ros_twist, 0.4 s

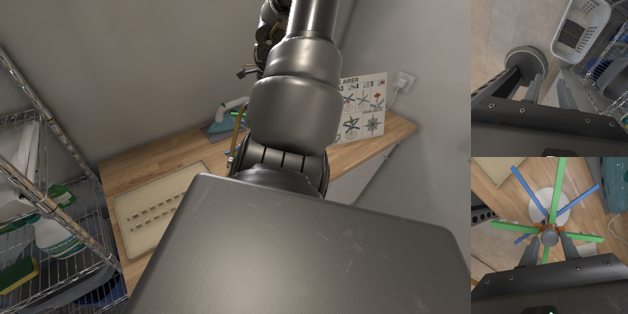R 154 -733 1190, 0 0 -100, 43 -90 0, 41. L 372 189 1024, 0 0 -100, 87 -50 0, 32. Head -74 46. Camera 72 -78 1625, 19 -67 -72, -96 -28 0

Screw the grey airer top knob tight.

right_twist: {linear: {x: 0.000, y: -0.001, z: 0.002}, angular: {x: 0.01, y: -0.01, z: 1.31}}
right_gripper: {position: 0.041}
left_twist: {linear: {x: 0.000, y: 0.000, z: 0.000}, angular: {x: 0.00, y: 0.00, z: 0.00}}
left_gripper: {position: 0.032}
head: {pan: 0.00, tilt: 0.00}
